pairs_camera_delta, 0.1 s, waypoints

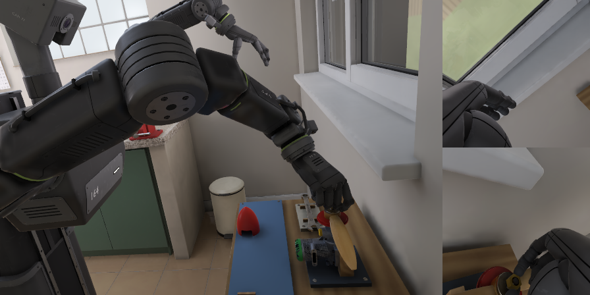R 210 116 570, 22 91 35, 51 20 -84, 8, tips 13 24 90, 15 52 92, 6 37 55, -9 36 49, -18 34 44. L 82 -240 872, 15 94 31, -99 12 9, 81, tips 13 10 103, 18 -89 104, 3 -90 105, -11 -90 102, -24 -88 86. Base. Camera 448, -15 -94 -31

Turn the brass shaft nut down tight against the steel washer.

R: position x=+1 y=+0 z=+0 grip=+5 thumb thumb_x=+0 thumb_y=-2 thumb_z=+0 index index_x=-1 index_y=+6 index_z=+0 middle middle_x=+0 middle_y=-1 middle_z=+6 ring ring_x=+0 ring_y=-1 ring_z=+4 little little_x=+1 little_y=-1 little_z=+4 | L: position x=+0 y=+0 z=-1 rotation rx=+0.1 ry=+0.0 rz=-0.1 | base forward=+0 left=+0 turn_left=+0.0
